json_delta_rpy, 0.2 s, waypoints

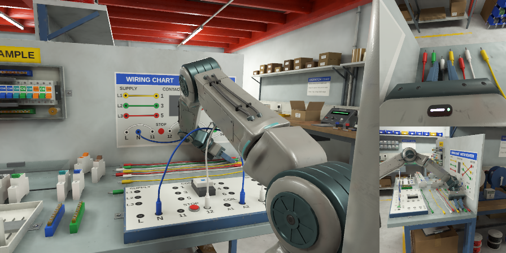R 642 -288 15, -17 -80 -57, -98 19 2, 21. Base. Camera -118 289 292, 88 -45 -14, -45 -89 2

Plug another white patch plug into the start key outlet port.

{"arm": {"position": {"x": -0.1, "y": 0.2, "z": -3.4}, "rotation": {"roll": 0.1, "pitch": 0.0, "yaw": 0.1}}}
